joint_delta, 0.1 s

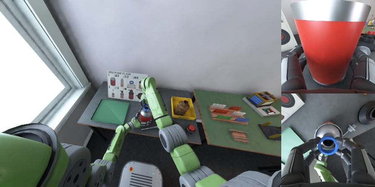R joints -27 9 62 36 128 137 -84, 527 31 213, 0 0 -100, -50 -86 0, 35, tips 20 -25 146, 18 26 146, -18 26 146, -18 -26 146. L joints 1 -7 4 66 120 -55 -15, 526 30 57, 71 -69 -13, -70 -71 0, 103, tips 18 60 148, 18 -59 147, -18 -59 147, -18 60 147. Torso joints 768. Base. Camera 110 13 852, 65 10 -75, 16 -99 0

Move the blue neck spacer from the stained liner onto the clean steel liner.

R500500481508510482512485t498526489i502462482m502461482r502538482 L500500500500500499501485t500461498i500562487m499560488r500439489 B500500500
